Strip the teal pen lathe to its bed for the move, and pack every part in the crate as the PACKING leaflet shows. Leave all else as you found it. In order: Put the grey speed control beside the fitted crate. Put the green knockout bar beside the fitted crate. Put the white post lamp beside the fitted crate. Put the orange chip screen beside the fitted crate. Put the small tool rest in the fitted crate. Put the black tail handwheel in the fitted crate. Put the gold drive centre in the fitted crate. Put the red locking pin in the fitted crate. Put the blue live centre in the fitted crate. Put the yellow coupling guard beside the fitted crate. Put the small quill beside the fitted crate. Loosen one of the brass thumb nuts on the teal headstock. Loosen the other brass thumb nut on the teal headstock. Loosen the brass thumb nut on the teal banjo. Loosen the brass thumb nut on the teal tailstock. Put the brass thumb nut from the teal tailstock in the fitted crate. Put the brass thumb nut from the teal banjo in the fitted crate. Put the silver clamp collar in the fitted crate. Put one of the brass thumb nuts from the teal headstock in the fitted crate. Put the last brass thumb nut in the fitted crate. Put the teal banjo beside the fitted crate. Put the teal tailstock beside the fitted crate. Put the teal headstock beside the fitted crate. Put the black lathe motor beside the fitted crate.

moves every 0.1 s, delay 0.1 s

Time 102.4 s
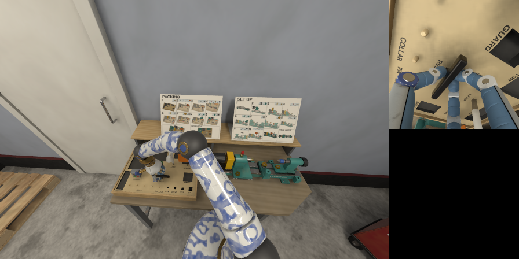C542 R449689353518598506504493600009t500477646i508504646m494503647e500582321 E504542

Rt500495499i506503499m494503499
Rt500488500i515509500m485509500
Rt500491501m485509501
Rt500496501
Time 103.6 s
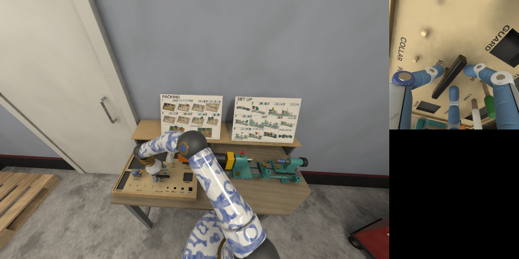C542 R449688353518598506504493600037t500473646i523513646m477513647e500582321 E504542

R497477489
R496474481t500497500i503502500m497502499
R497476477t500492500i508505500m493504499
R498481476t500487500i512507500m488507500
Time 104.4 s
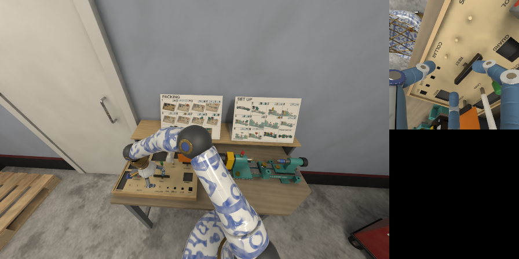C542 R447674340518598506504493600067t500458647i536520646m464521646e501570313 E504542

hold
hold
B500498500
B500493500
B500486500
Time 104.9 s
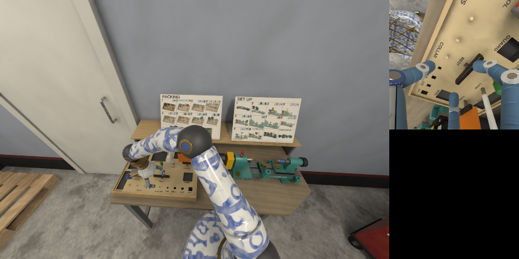C542 R447674340518598506504493600067t500458647i536521646m464521646e501570313 E504542

B500477500
B500470500
B500463501
B501457501
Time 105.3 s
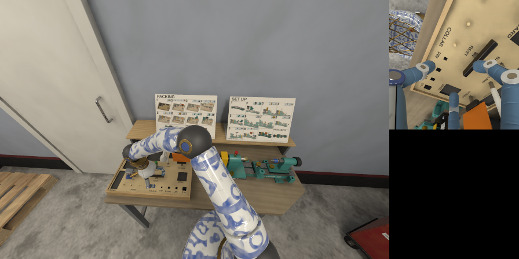C542 R447674340518598506504493600067t500458647i536521646m464521646e500570313 E504542

B501450501
B500445500
R501499500 B500441500
B501438501
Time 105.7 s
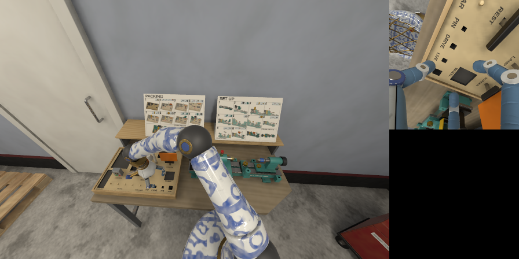C542 R447674340518598506504493600067t500458647i536521646m463521646e502570313 E504542

B501435501
B500433501
B500432500
B501433501
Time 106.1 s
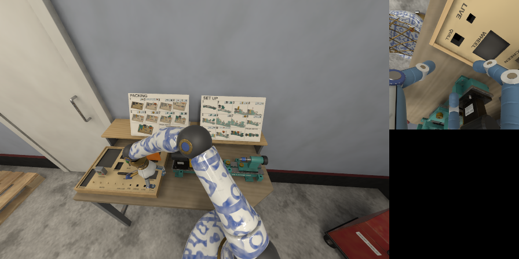C542 R447674340518598506504493600067t500458647i536521646m463521646e498570314 E504542

B501433501
B501436501
B500439500
B500443500
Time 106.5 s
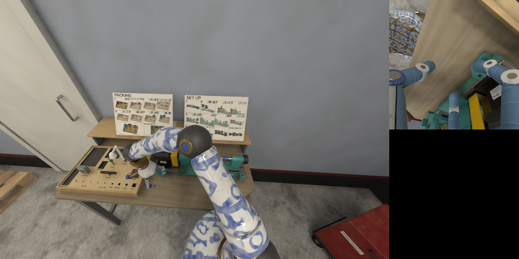C542 R447674340518598506504493600067t500458647i536521646m463521646e501570313 E504542

B500447500
B501452501
B501458501
B500465500
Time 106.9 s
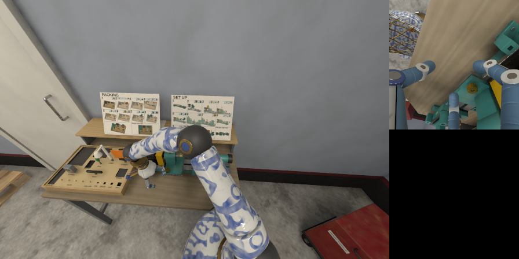C542 R447674340518598506504493600067t500458647i536521646m463521646e499570313 E504542

B500473500
B500480500
B500488500
hold
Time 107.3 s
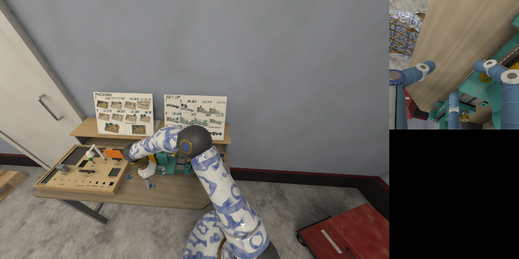C542 R447674340518598506504493600067t500458647i536521646m463521646e501570313 E504542

hold
hold
hold
hold
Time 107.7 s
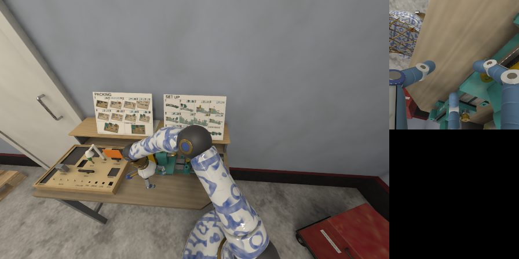C542 R447674340518598506504493600067t500458647i536521646m463521646e502570313 E504542

hold
hold
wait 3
R511496503500500505500
R524492506501500511500
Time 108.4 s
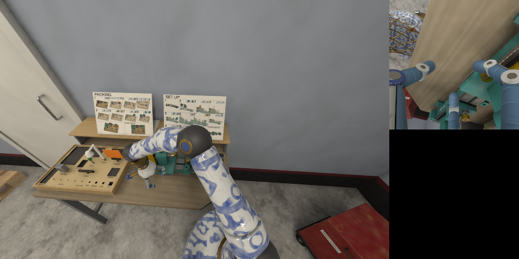C542 R448674340517598506504494600067t500458647i536521646m463521646e502570313 E504542

R539487509501499517500
R548484512501499521500
R553483513501499523500
R555483514500499523500
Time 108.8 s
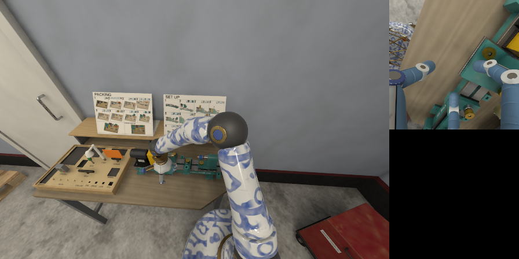C542 R464669344491599508505493600068t500458647i536521646m463521646e522557311 E504542

R555484514500499524500
R554485514500500524500e585502491
R554485514500500524500e591515490
R554484514500499524500
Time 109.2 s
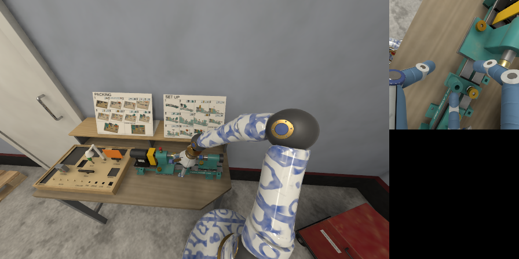C542 R485662350458590508507494600068t500458647i536521646m463521646e555552305 E504542

R555483515500499525500
R555483515501499525500
R554484514501499525500
R554485514500499525500
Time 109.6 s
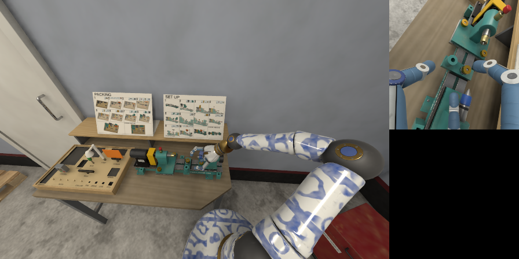C542 R507654356430570509508495600068t500458647i536521646m463521646e594568298 E504542

R554486514500498525500
R553486514500498525500e538570477
R552486514500498525500e527567482
R553488514500498525500
